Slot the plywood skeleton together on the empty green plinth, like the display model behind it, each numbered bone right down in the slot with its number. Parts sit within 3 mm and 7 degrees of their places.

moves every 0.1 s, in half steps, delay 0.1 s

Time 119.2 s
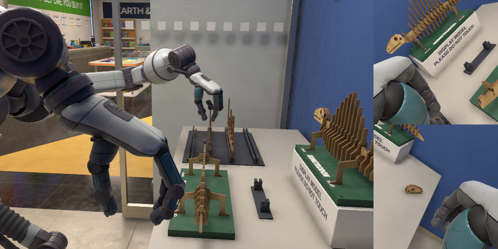C516 R481561351500600499600500493050t522523653i530593655m506594654e355549319 L522574540505600496409507541003t521459653i524425655m509446593e430554639

L511500605501468498500e451498533
L510500607501466498500e451498531
L510500607502466501500e452494529
L511500605502468501500
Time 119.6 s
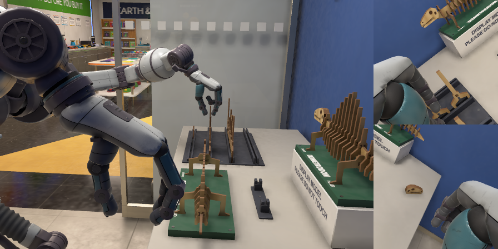C516 R481561351500600499600500493050t522523653i530593655m506594654e355549319 L524574560506600498402507521003t521459653i524425655m509446593e418554647

L511502605502468501500
L511508605502470501500
L513510606501472498500
L511516605501478498500
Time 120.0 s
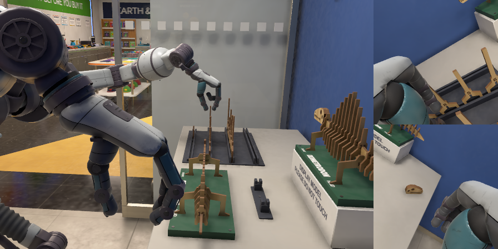C516 R481561351500600499600500493050t522523653i530593655m506594654e355548319 L527575586506600499400506495003t521459653i524425655m509446593e409553652

L510524602503486499500e456496520
L510536596
L510548587
L507558564500500500500
